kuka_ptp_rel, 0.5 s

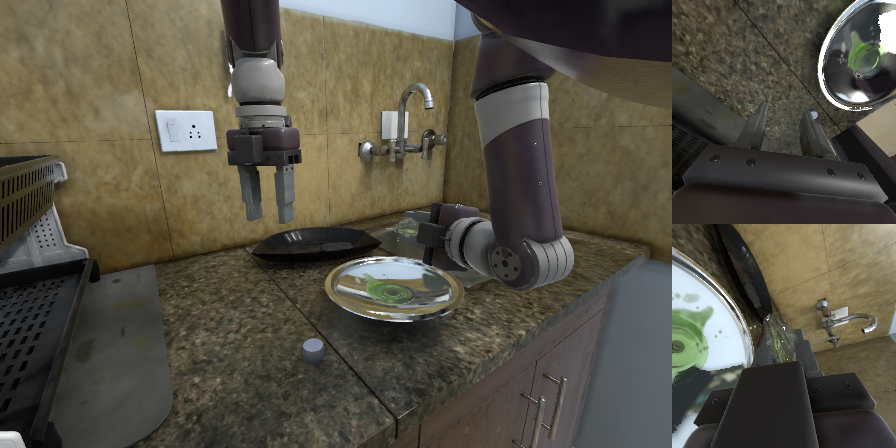R joints 4 66 59 70 8 -98 -75, 497 -248 950, 97 -20 -11, 7 -23 97, 30. L joints -22 70 4 55 0 51 147, 566 -12 1000, -1 0 -100, -82 -58 0, 46. Torso joints 880. Camera 124 150 1116, 81 -51 -28, -54 -84 -3

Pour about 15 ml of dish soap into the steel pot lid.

R: PTP_REL {A1 0.68, A2 -11.13, A3 -5.47, A4 7.09, A5 -5.11, A6 19.99, A7 23.33}
R: GRIP(20.4)
L: PTP_REL {A1 0.04, A2 0.16, A3 -0.07, A4 -0.18, A5 0.03, A6 0.12, A7 -0.06}
